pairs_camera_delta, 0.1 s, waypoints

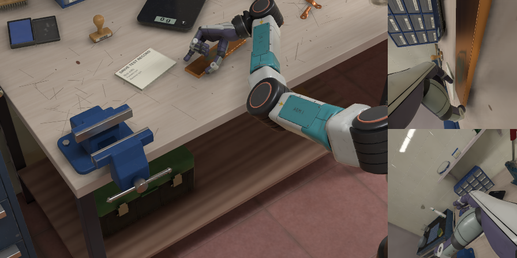R 127 -383 1271, -95 29 -13, -29 -59 75, 93, tips 15 -10 122, 21 103 119, 4 105 123, -13 105 119, -28 101 98. L 11 -177 1725, -52 85 1, 76 47 -44, 34, tips 15 -11 122, 15 -84 123, 7 -36 87, -9 -32 78, -18 -32 70. Camera 2014, -1 -69 -72

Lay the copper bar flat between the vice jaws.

R: position x=+0 y=+0 z=+0 | L: position x=-2 y=+7 z=+7 rotation rx=+0.0 ry=+0.0 rz=+0.0 grip=-1 thumb thumb_x=+0 thumb_y=+0 thumb_z=+0 index index_x=+0 index_y=+0 index_z=+0 middle middle_x=+0 middle_y=+0 middle_z=+0 ring ring_x=+0 ring_y=+0 ring_z=-1 little little_x=+1 little_y=+0 little_z=+0
